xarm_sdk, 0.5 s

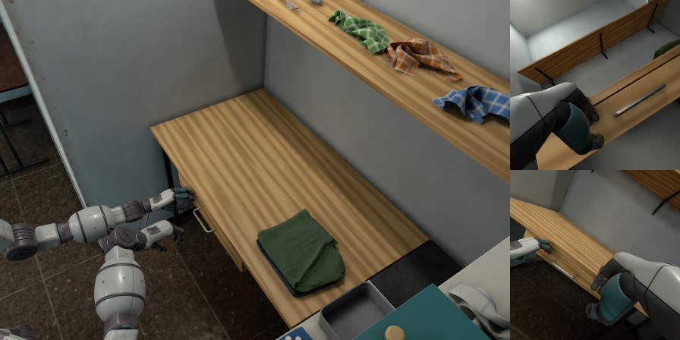R 720 -69 905, 27 3 -96, 96 12 27, 30, tips 21 33 153, 30 83 154, 6 83 155. L 915 205 746, 84 -15 -51, -50 10 -86, 28, tips 22 -33 153, 29 -82 155, 6 -80 154. Base. Camera 482 -986 2212, 39 59 -71, 85 -53 2
right.set_servo_cartesian([719.9, -69.4, 905.0, 164.4, 0.1, 97.0])
right.set_gripper_position(213)
right.move_thumb(21.4, 33.1, 153.1)
right.move_index(29.9, 83.3, 154.3)
right.move_middle(6.0, 83.3, 154.6)
left.set_servo_cartesian([915.5, 204.9, 746.3, -121.0, 0.8, -100.4])
left.set_gripper_position(200)
left.move_thumb(21.5, -32.7, 153.5)
left.move_index(29.3, -82.3, 154.8)
left.move_middle(5.8, -79.7, 153.6)
base.move(0.0, 0.0, 0.0)

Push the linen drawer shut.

right.set_servo_cartesian([720.8, -69.4, 904.3, 164.5, 0.1, 97.0])
right.set_gripper_position(212)
right.move_thumb(21.4, 33.6, 153.1)
right.move_index(29.9, 83.4, 154.3)
right.move_middle(5.7, 82.5, 154.1)
left.set_servo_cartesian([918.0, 205.5, 745.3, -121.0, 0.7, -100.3])
left.set_gripper_position(227)
left.move_thumb(21.6, -32.5, 153.5)
left.move_index(30.3, -82.9, 154.8)
left.move_middle(6.1, -86.5, 155.9)
base.move(0.2, 0.0, 0.0)
